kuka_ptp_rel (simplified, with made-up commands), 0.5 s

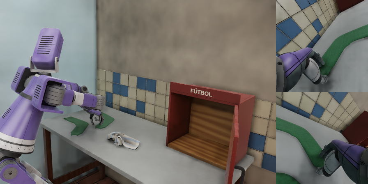R joints 99 -6 -99 80 -142 100 -60, 500 101 30, 5 -3 -100, 85 -52 6, 37, tips 15 21 124, 24 73 125, 6 73 125, -10 40 66. L joints 91 45 -69 44 106 -47 -48, 657 364 29, 5 -3 -100, -85 52 -6, 37, tips 15 -21 124, 24 -73 125, 6 -73 125, -10 -40 66. Torso joints 418. Base. Camera -400 -1351 695, 65 72 -23, 75 -66 3

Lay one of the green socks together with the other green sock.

R: PTP_REL {A1 -0.76, A2 -0.09, A3 -0.93, A4 -0.80, A5 -0.65, A6 -1.30, A7 0.00}
R: GRIP(37.4)
L: PTP_REL {A1 -0.78, A2 -0.86, A3 0.02, A4 -1.00, A5 -0.50, A6 0.97, A7 -0.11}
L: GRIP(37.6)
